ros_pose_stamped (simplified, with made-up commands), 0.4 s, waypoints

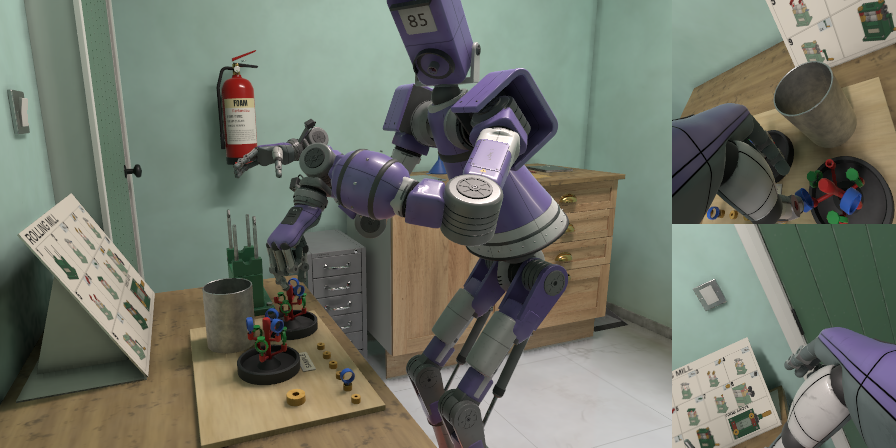R 527 -214 1079, 47 74 -49, 88 -45 16, 96, tips 15 -12 123, 21 106 124, 4 106 125, -13 107 122. L 537 246 922, -12 1 -99, -86 -50 10, 14, tips 15 -27 124, 15 -67 126, 7 -44 68, -10 -42 61. Base. Camera 708 1115 1224, -28 -94 -22, -96 29 -3
right_pose: {position: {x: 0.5275, y: -0.2144, z: 1.0789}, orientation: {x: -0.714, y: -0.484, z: -0.464, w: 0.201}}
right_gripper: {position: 0.0960}
right_thumb: {thumb_x: 0.0150, thumb_y: -0.0120, thumb_z: 0.1231}
right_index: {index_x: 0.0211, index_y: 0.1057, index_z: 0.1242}
right_middle: {middle_x: 0.0040, middle_y: 0.1064, middle_z: 0.1253}
right_ring: {ring_x: -0.0125, ring_y: 0.1067, ring_z: 0.1216}
left_pose: {position: {x: 0.5366, y: 0.2455, z: 0.9220}, orientation: {x: 0.864, y: -0.500, z: -0.056, w: 0.026}}
left_gripper: {position: 0.0141}
left_thumb: {thumb_x: 0.0154, thumb_y: -0.0265, thumb_z: 0.1243}
left_index: {index_x: 0.0155, index_y: -0.0670, index_z: 0.1258}
left_middle: {middle_x: 0.0068, middle_y: -0.0442, middle_z: 0.0682}
left_ring: {ring_x: -0.0098, ring_y: -0.0422, ring_z: 0.0607}
base: {forward: 0.0000, left: 0.0000, turn_left: 0.000}

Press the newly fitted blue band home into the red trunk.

right_pose: {position: {x: 0.5275, y: -0.2143, z: 1.0789}, orientation: {x: -0.715, y: -0.484, z: -0.464, w: 0.201}}
right_thumb: {thumb_x: 0.0149, thumb_y: -0.0120, thumb_z: 0.1231}
right_ring: {ring_x: -0.0126, ring_y: 0.1067, ring_z: 0.1216}
left_pose: {position: {x: 0.5453, y: 0.2526, z: 0.9192}, orientation: {x: 0.864, y: -0.500, z: -0.018, w: 0.060}}
left_gripper: {position: 0.0145}
left_thumb: {thumb_x: 0.0155, thumb_y: -0.0263, thumb_z: 0.1244}
left_index: {index_x: 0.0155, index_y: -0.0670, index_z: 0.1257}
left_middle: {middle_x: 0.0058, middle_y: -0.0442, middle_z: 0.0702}
left_ring: {ring_x: -0.0097, ring_y: -0.0407, ring_z: 0.0663}
base: {forward: 0.0000, left: -0.0001, turn_left: 0.000}
